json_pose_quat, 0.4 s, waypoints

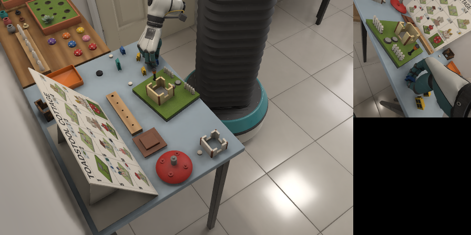R 337 -367 818, 0 1 -100, 90 -43 0, 8, tips 15 36 124, 23 59 125, 6 58 125, -10 41 58, -21 41 53. Base. Camera 1261 -301 1684, -60 1 -80, 4 100 -2
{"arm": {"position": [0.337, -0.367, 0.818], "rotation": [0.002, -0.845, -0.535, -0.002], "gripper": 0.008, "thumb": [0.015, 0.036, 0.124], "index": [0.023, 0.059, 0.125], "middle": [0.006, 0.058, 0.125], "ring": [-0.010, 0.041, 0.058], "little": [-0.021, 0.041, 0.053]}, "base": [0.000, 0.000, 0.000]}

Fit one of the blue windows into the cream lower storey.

{"arm": {"position": [0.351, -0.367, 0.852], "rotation": [0.001, -0.812, -0.583, 0.002], "gripper": 0.000, "thumb": [0.016, 0.056, 0.116], "index": [0.022, 0.049, 0.121], "middle": [0.005, 0.047, 0.120], "ring": [-0.011, 0.042, 0.056], "little": [-0.021, 0.041, 0.052]}}
